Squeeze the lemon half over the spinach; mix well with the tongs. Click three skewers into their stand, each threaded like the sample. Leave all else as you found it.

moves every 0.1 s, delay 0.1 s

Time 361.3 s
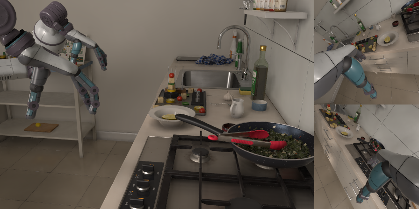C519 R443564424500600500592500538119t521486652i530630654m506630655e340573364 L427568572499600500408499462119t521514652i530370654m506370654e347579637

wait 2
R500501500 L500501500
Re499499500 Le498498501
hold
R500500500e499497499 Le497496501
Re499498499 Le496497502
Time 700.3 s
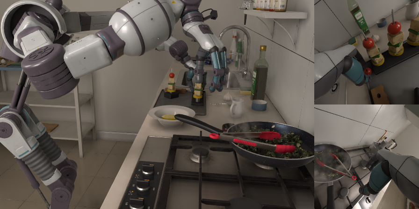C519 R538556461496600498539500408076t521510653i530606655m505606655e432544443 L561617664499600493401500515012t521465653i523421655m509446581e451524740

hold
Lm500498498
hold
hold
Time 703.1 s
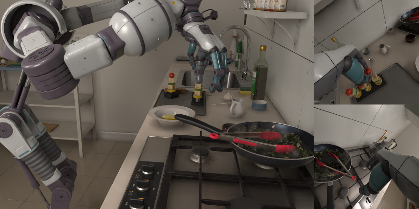C519 R539555461496600498539500408076t521510653i530606655m505606655e432543443 L555573615498600494403500525013t521465653i523421655m509444578e465499718

hold
hold
L501502500
L501504501
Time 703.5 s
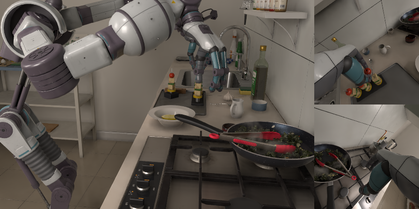C519 R538556461496600498539500408076t521510653i530606655m505606655e432544443 L555574614498600493403500525013t521465653i523421655m509444578e465499718

L501508501
L501512500
L501521500
L501527500e503512500
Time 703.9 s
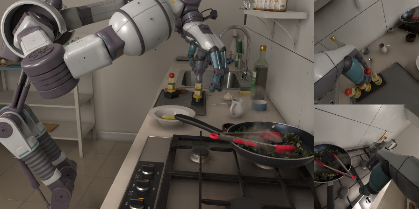C519 R538556461496600498539500408076t521510653i530606655m505606655e432544443 L555577615498600493403500525013t521465653i523421655m509444578e465501718

L500529500e503513500
L500525500t500493499i501506499e503511499
L499517500t500498500i500502500
L500508500t500501500i500499500
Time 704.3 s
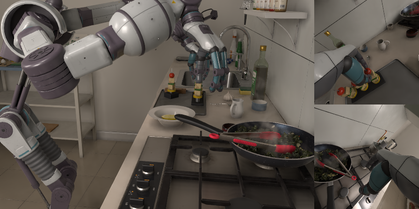C519 R539556461496600498539500408076t521510653i530606655m505606655e432544443 L556589615498600494403499525013t521465653i523420655m509444578e467507718

hold
Lt500501500
Lt500501500i500499500
Lt500503500i499497500
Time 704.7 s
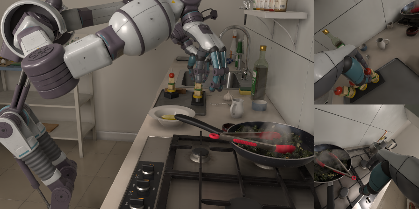C519 R538556461496600498539500408076t521510653i530606655m505606655e432544443 L556590615498600494403500525016t521467653i523419655m509444578e467507718

Lt500504500i499496500
Li499496500m500501503
L499499500t501501500m500502508
L499495500m500502509
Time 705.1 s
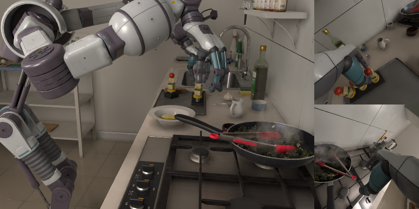C519 R538556461496600498539500408076t521510653i530606655m505606655e432544443 L556590615498600494403500525021t521471653i522415655m509445580e467507718

L500490500m500501509
L500482500m500500506
L500476502m500500503e495487503
L499470508499500500500m500499503e491484508
